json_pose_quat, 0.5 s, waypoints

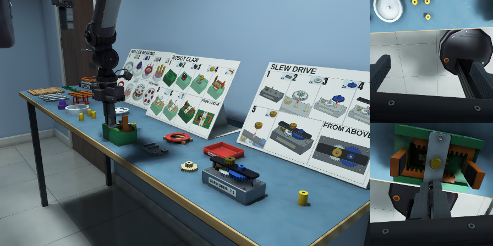R 394 67 76, 0 0 -100, 39 -92 0, 5. L 348 376 383, 0 0 -100, 0 -100 0, 110. Base. Camera 82 -943 375, 49 82 -29, 86 -51 0
{"right": {"position": [0.394, 0.067, 0.076], "rotation": [0.000, 0.980, 0.201, 0.001], "gripper": 0.005}, "left": {"position": [0.348, 0.376, 0.383], "rotation": [0.001, 1.000, 0.000, -0.001], "gripper": 0.110}, "base": [0.000, 0.000, 0.000]}

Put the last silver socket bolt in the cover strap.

{"right": {"position": [0.395, 0.067, 0.074], "gripper": 0.000}}
